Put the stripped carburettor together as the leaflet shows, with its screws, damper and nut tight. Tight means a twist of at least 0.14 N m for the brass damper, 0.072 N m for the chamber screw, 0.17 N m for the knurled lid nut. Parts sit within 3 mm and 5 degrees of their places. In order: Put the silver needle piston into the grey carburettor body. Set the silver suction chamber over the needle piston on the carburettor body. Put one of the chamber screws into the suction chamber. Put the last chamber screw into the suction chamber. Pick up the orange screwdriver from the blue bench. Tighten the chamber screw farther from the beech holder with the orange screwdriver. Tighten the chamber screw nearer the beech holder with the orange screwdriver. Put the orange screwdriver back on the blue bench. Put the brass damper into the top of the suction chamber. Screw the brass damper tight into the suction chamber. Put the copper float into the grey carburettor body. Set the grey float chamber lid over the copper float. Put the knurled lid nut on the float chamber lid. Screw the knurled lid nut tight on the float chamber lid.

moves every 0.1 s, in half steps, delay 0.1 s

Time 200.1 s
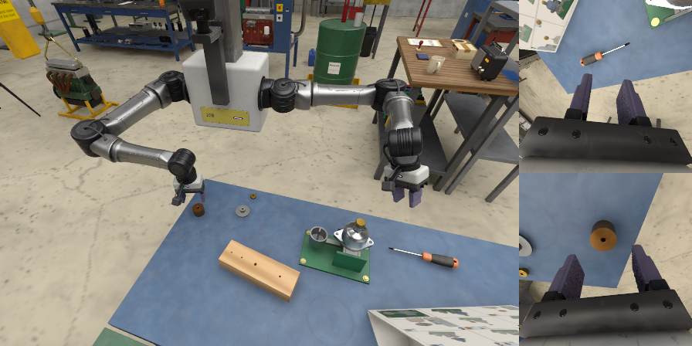C544 R435678400500600500400500497066e357620420 L605639359525591466453542577036e616604454

L498500501500500500500
L500500500
R500504500
R502522499
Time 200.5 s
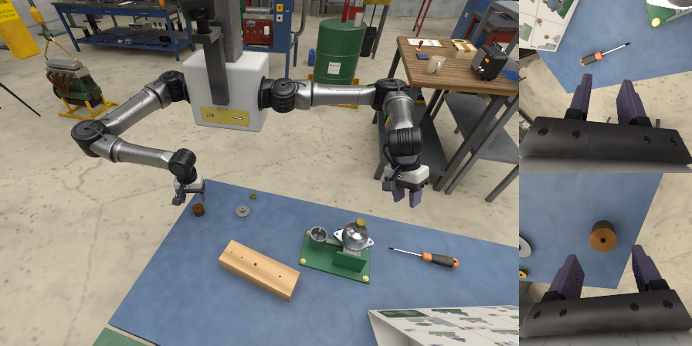C544 R435679400500600500400500497066e357620420 L605639359525591465452542577036e616604454

R504540500
R505552501
R504552500
R500542500
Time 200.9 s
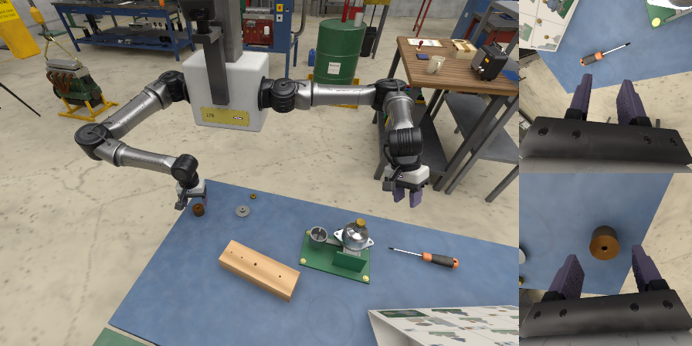C544 R436686400500600500400500497066e358625420 L605639359525591466452542577036e616604454

R500528500
R500514500
R500506500
hold
